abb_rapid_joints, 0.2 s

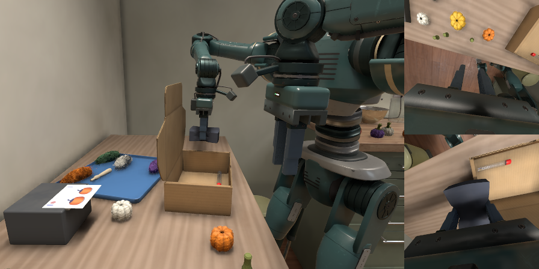R joints 106 49 -117 128 -93 73 -77, 350 -186 133, 2 -2 -100, 44 90 -1, 54. L joints 108 62 -107 121 -83 84 -138, 384 247 199, 0 -1 -100, -28 -96 1, 30. Torso joints 470. Base. Camera 641 535 337, -36 -90 -26, -93 36 2
T_ROB_R: MoveAbsJ [105.9,49.4,-117.4,128.1,-92.7,72.8,-76.8], vmax, fine, tool0;
T_ROB_R: g_MoveTo 54.1;
T_ROB_L: MoveAbsJ [108.0,61.5,-106.8,121.2,-83.0,84.4,-138.1], vmax, fine, tool0;
T_ROB_L: g_MoveTo 30.1;
Set_torso [470.3];
Set_base [0.0,0.0,0.0];

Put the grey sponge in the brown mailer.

T_ROB_R: MoveAbsJ [102.8,37.5,-117.5,123.9,-101.0,71.8,-66.3], vmax, fine, tool0;
T_ROB_R: g_MoveTo 53.1;
T_ROB_L: MoveAbsJ [107.8,61.5,-106.9,121.3,-83.3,84.2,-138.1], vmax, fine, tool0;
Set_torso [472.0];
Set_base [-0.2,0.1,0.0];
